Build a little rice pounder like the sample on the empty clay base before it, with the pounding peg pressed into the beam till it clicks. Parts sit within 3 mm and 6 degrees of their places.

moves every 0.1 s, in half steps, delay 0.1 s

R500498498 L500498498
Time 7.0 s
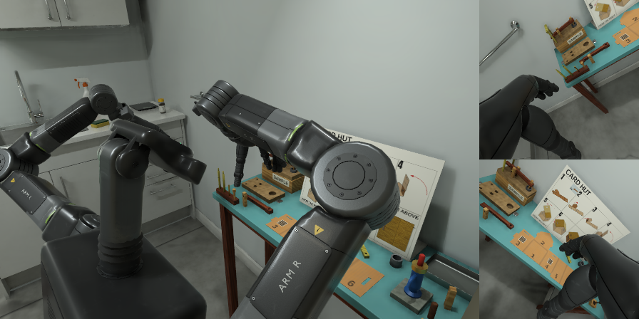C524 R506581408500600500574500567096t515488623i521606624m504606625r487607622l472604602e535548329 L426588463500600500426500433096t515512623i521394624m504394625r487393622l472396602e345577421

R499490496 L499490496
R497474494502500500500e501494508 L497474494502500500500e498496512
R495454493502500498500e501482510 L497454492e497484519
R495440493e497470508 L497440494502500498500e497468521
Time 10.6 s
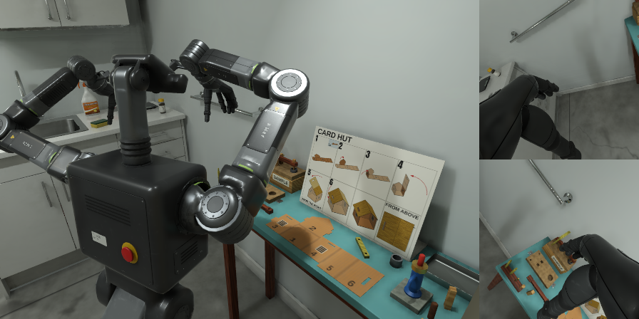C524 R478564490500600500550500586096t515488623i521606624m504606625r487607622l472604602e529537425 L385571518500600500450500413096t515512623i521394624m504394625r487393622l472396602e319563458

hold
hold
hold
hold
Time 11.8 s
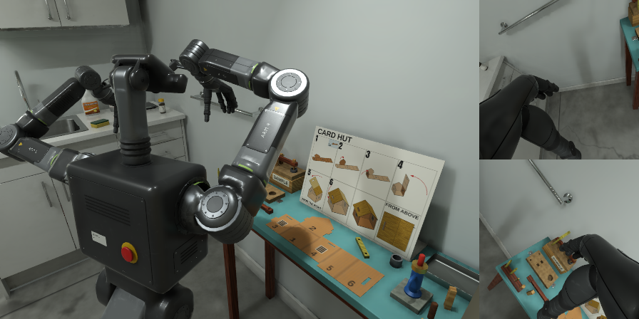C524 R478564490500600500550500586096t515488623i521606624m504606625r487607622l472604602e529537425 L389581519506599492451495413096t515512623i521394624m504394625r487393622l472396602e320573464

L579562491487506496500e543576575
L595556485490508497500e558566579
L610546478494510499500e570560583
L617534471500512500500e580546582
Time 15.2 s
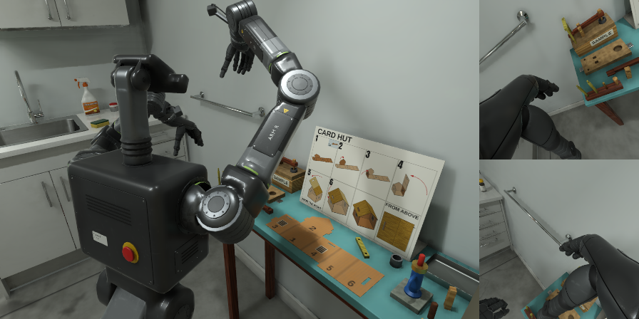C524 R491530509458588521540497592096t515488623i521606624m504606625r487607622l472604602e532537422 L448597498500600500433500426096t515512623i521394624m504394625r487393622l472396602e371590507

hold
R500494498
hold
hold
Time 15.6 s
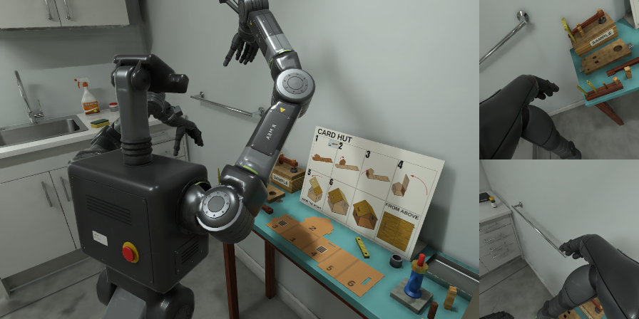C524 R493523513451584524538496592096t515488623i521606624m504606625r487607622l472604602e530537424 L448597498500600500433500426096t515512623i521394624m504394625r487393622l472396602e371590507

hold
R501498496
R501496494
hold
hold
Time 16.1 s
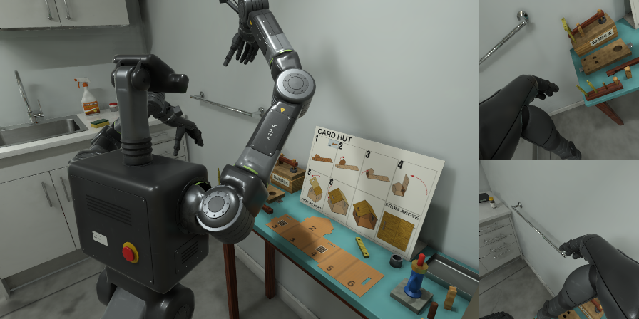C524 R494523513451584524538496592096t515488623i521606624m504606625r487607622l472604602e530537423 L448597498500600500433500426096t515512623i521394624m504394625r487393622l472396602e371590507

hold
hold
R497498496502500502500
R492498497503498508500
R484496498502496516500
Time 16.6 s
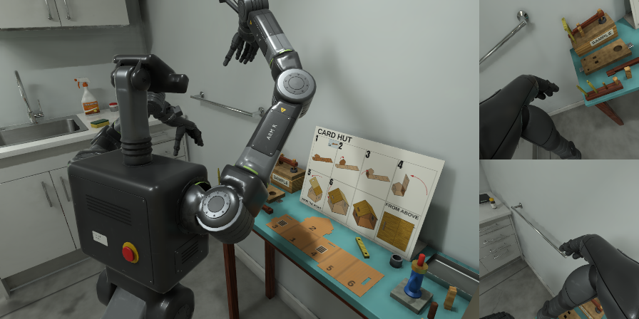C524 R493523513450583525538495592096t515488623i521606624m504606625r487607622l472604602e530537423 L448597498500600500433500426096t515512623i521394624m504394625r487393622l472396602e371590507

R473494498502494526500e510508501
R464492499501492536500e514512498
R455490496501492546500e520518499
R449484493500490557500e524526501
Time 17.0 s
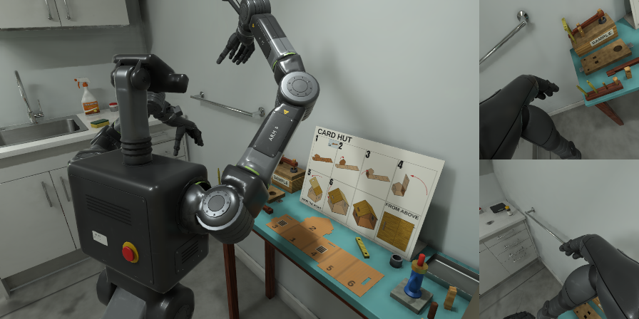C524 R487521513434572523535502594096t515488623i521606624m504606625r487607622l472604602e532538423 L448597498500600500433500426096t515512623i521394624m504394625r487393622l472396602e371590507

R445476486497488565500e527528502
R449468481492488574500e530536500
R454458474485486583500e532538497
R463450469479486592500e534542497
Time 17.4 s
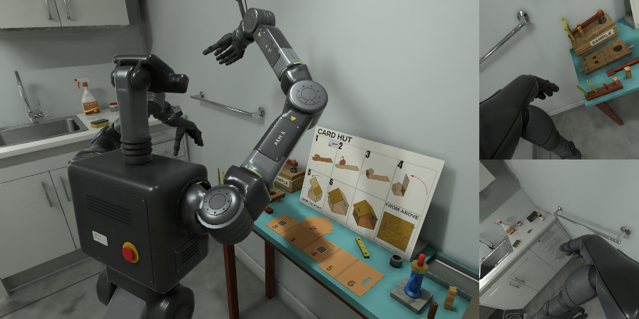C524 R475515511408536515523518596096t515488623i521606624m504606625r487607622l472604602e537544423 L448597498500600500433500426096t515512623i521394624m504394625r487393622l472396602e371590507

R477442467472486601500e536546497
R496438468463484608500e537548493
R518438471453482612500e537550491
R541444478444480617500e537556491
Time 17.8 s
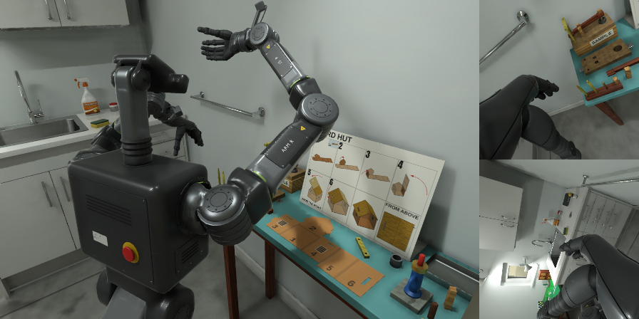C524 R471502505404471505491544589096t515488623i521606624m504606625r487607622l472604602e544552422 L448597498500600500433500426096t515512623i521394624m504394625r487393622l472396602e371590507

R563456489438478620500e538560486
R581476503430476621500
R595498515422476622500
R601528526418474621500 L500498498
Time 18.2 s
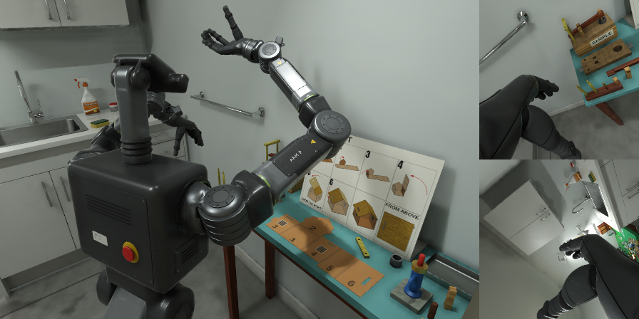C524 R486492504452415522439550561096t515488623i521606624m504606625r487607622l472604602e551562420 L448596498500600500433500426096t515512623i521394624m504394625r487393622l472396602e371590507

R598558535416474617500
R590588538413474615500
R578616535411476614500e526552472
R563642529409478610500e524552470
